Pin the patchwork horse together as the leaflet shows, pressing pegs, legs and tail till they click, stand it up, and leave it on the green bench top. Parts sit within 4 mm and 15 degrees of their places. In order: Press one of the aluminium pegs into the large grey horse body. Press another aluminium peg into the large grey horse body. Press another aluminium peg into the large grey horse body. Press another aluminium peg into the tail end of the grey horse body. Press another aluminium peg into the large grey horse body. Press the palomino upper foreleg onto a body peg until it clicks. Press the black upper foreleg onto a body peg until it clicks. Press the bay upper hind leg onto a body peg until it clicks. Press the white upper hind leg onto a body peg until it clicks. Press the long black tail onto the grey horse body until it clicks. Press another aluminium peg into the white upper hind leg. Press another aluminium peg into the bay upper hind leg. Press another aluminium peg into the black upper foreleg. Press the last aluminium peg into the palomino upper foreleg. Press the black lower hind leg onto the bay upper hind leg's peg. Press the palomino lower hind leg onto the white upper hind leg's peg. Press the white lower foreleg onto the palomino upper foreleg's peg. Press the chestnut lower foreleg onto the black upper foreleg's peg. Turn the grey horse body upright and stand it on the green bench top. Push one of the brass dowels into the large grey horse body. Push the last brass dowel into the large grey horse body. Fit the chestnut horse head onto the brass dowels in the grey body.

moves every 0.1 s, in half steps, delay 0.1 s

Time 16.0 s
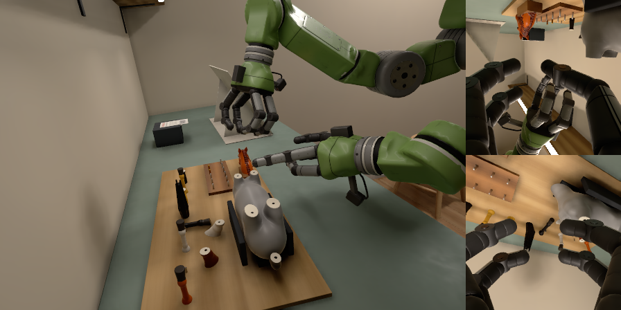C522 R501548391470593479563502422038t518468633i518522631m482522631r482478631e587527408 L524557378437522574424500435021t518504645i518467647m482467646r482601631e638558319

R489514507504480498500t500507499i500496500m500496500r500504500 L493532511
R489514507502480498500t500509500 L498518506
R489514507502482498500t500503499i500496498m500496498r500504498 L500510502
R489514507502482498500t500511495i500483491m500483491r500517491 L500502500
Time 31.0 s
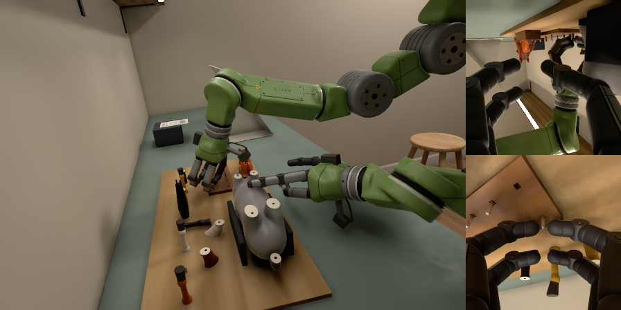C522 R473583404466593512466500406006t518489631i518512630m482511631r482489631e570535405 L521570381436522573424493436021t518504645i518467647m482467646r482606626e636559320

Rt500503500m500495500r500505500
R500500498t500500499i500499499m500499499r500501499
Rt500503497i500495497m500495497r500505497
Rt500506495i500490493m500490493r500510493
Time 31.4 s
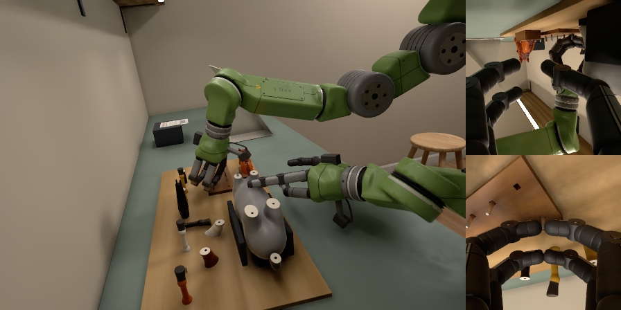C522 R473583404466593512466500406001t518492631i518509631m482507631r482493631e570535405 L521570381436522573424493436021t518504645i518467647m482467646r482606626e636559320

Rt500509494i500487491m500487491r500513491
Rt500508495i500488492
Rt500508495i500487493m500487492
R500494498
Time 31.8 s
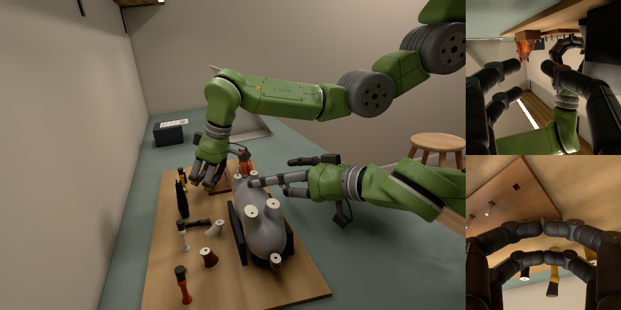C522 R473583404466593512467500406000t518493630i518508629m482506629r482494629e570535405 L521570381436522573424493436021t518504645i518467647m482467646r482606626e636559320

R500488498
R500482500
R500476500
R500474500
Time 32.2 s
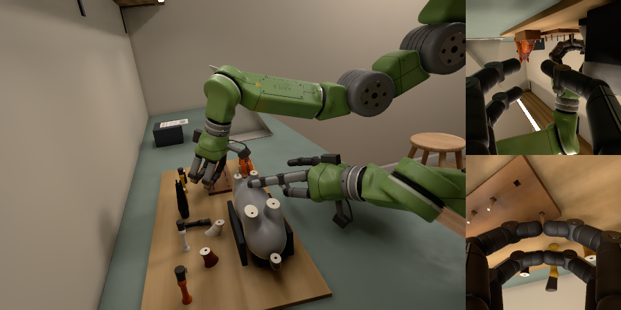C522 R473581404466593512467500406000t518492630i518507630m482506629r482494629e570535405 L521570381436522573424493436021t518504645i518467647m482467646r482606626e636559320

R502476498
R500484498
hold
hold
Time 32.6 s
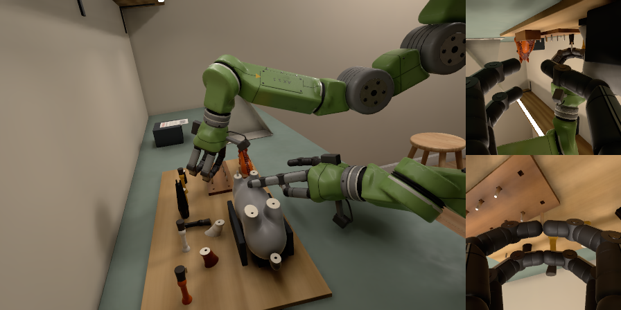C522 R474576404466593512466500406000t518492630i518507630m482506629r482494629e569533405 L521570381436522573424493436021t518504645i518467647m482467646r482606626e636559320

hold
R500482500
R502460498
R505442488500498500500
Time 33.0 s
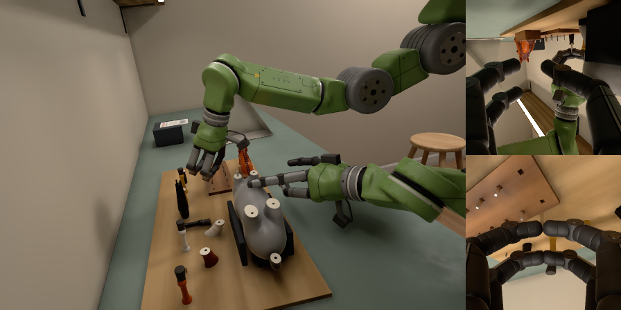C522 R473575404466593512467500406000t518492630i518507630m482506629r482494629e569533405 L521570381436522573424493436021t518504645i518467647m482467646r482606626e636559320

R508438475500496500500
R516446447500492500500
R526460420500488500500
R534468404500486498500e517486465 Le502502498
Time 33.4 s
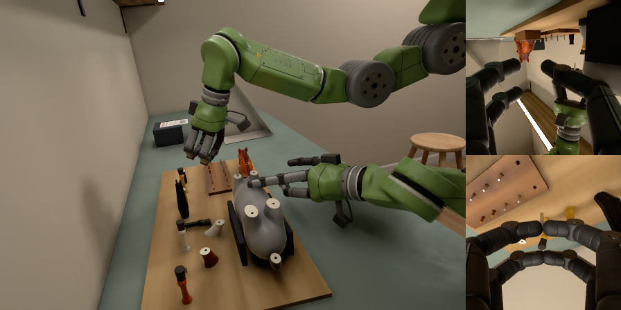C522 R475563398465593511470500405000t518492630i518507630m482506629r482494629e569529402 L521570381436522573424493436021t518504645i518467647m482467646r482606626e636559320

R536472401500486498500
R534474398500484500500
R534474398500484500500
R534474400500484498500
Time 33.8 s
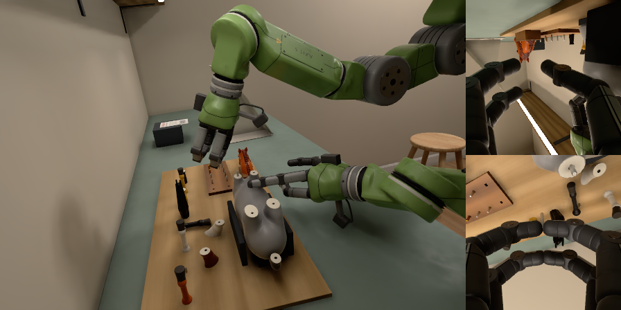C522 R483556377464593507480500402000t518492630i518507630m482506629r482494629e572527395 L521570381436522574424493436021t518504645i518467647m482467646r482606626e636559320

R534472400498486498500
R534472398498486500500
R534474400500484500500
R532480406500484500500
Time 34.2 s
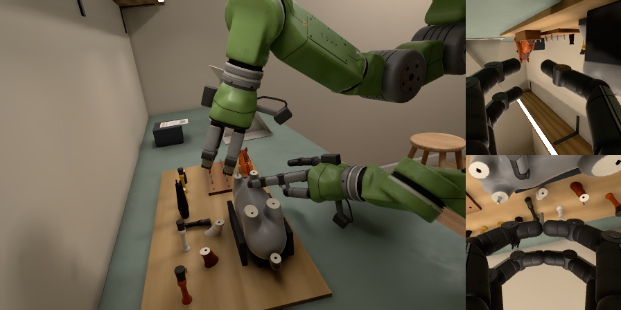C522 R490550355464593503491500400000t518492630i518507630m482506629r482494629e574524386 L521570381436522574424493436021t518504645i518467647m482467646r482606626e636559320

R529490416498486500500
R518516445
R508534477
R502536494500498500500
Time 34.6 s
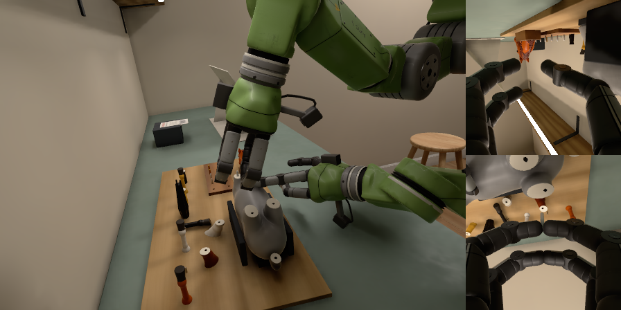C522 R496549338464593500500500400000t518492630i518507630m482506629r482494629e575522379 L521570381436522574424493436021t518504645i518467647m482467646r482606626e636559320

R500528500
R500518500
R500508500
R500504502
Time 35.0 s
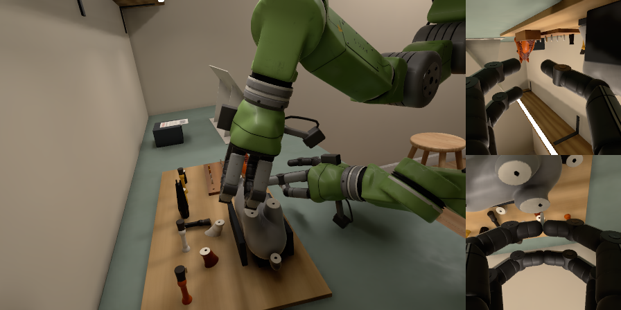C522 R496555337464593500501500400000t518492630i518507630m482506629r482494629e577526379 L521570381436522574424493436021t518504645i518467647m482467646r482606626e636559320

hold
hold
hold
R502504500
R504508502
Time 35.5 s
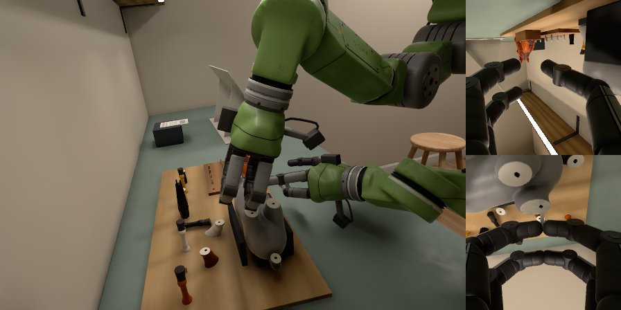C522 R496555338464593500501500400000t518492630i518507630m482506629r482494629e577526379 L521570381436522574424493436021t518504645i518467647m482467646r482606626e636559320

R502508502
R500506500
R500506500
Rt500508495i500487491r500513492
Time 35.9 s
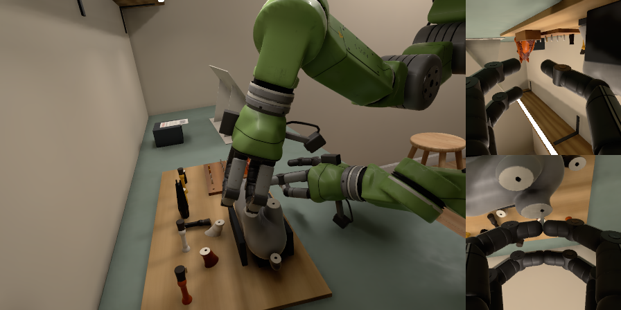C522 R497557338464593500501500400000t518492630i518507630m482506629r482494629e577527380 L521570381436522574424493436021t518504645i518467647m482467646r482606626e636559320

R500504500
R500506500
R500506500
R500504500
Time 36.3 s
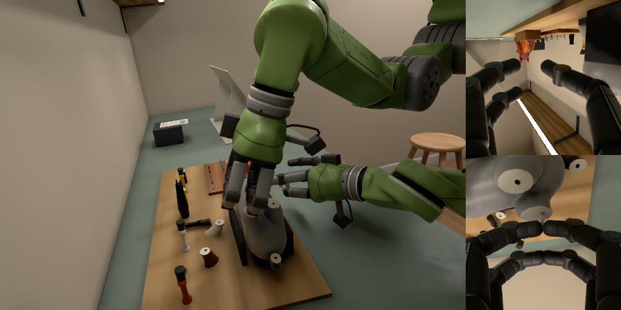C522 R497558338464593500501500400000t518492630i518507630m482506629r482494629e578527380 L521570381436522574424493436021t518504645i518467647m482467646r482606626e636559320

R500504500
hold
hold
R498504500t500510494i500484489m500484489r500516489
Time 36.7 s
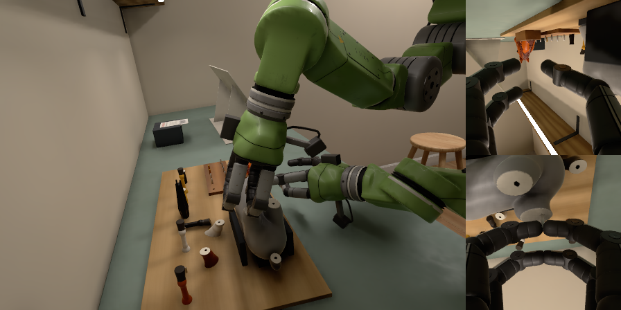C522 R497559338464593500501500400000t518492630i518507630m482506629r482494629e578528380 L521570381436522574424493436021t518504645i518467647m482467646r482606626e636559320

R498506500t500516489i500475480m500476481r500524481
R500506500t500519486i500472476m500473476r500527476
R500508500t500520485i500471474m500472475r500528475
R500510500r500527476
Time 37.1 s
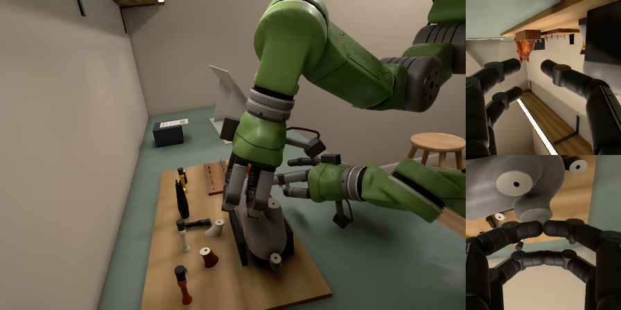C522 R497559338464593500501500400000t518493630i518507629m482505629r482495629e578528380 L521570381436522574424493436021t518504645i518467647m482467646r482606626e636559320

R500512500
R500516502
R500518502
R500522502
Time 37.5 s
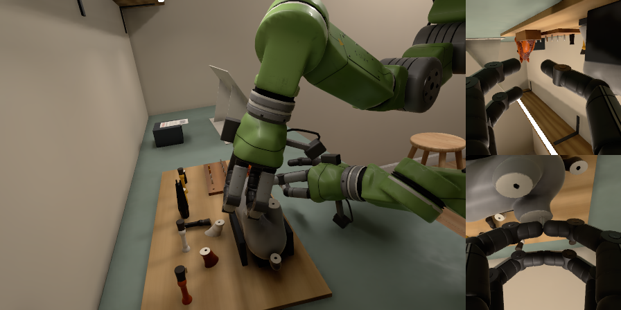C522 R497560338464593499501500400000t518493630i518508629m482505629r482495629e578528380 L521570381436522574424493436021t518504645i518467647m482467646r482606626e636559320

R500524502
R500524502
R502520502
R502520502
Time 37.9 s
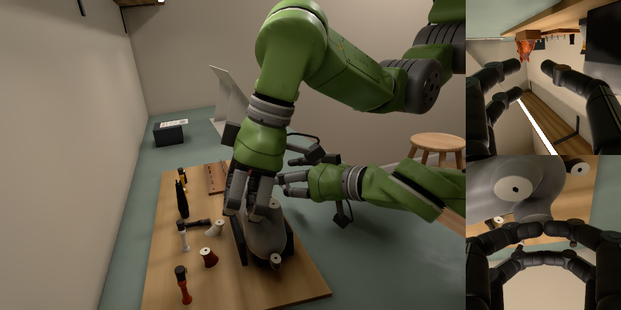C522 R497561338464593499501500400000t518493629i518508629m482505629r482495629e578529380 L521570381436522574424493436021t518504645i518467647m482467646r482606626e636559320

hold
hold
R500514500t501515490i500476482m500478483r500522483
R500508500t500505497i500490495m500491495r500509495
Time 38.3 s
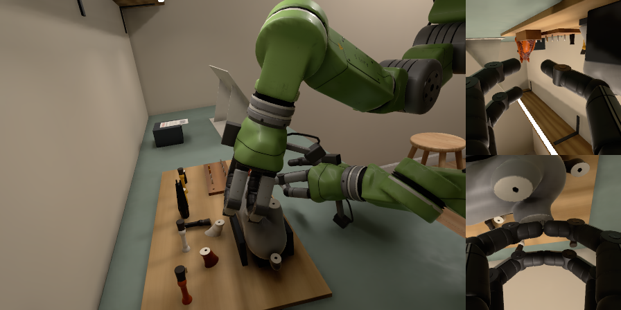C522 R497561338464593499501500400000t518493629i518508629m482505629r482495629e578529380 L521570381436522574424493436021t518504645i518467647m482467646r482606626e636559320

R500504500t500499500i500499500m500499500r500501500
R498500500t500499500i500501500m500501500r500499500
R500498500t500498500i500502500m500501500r500498500
R500494500t500498499i500503500m500502499r500498499
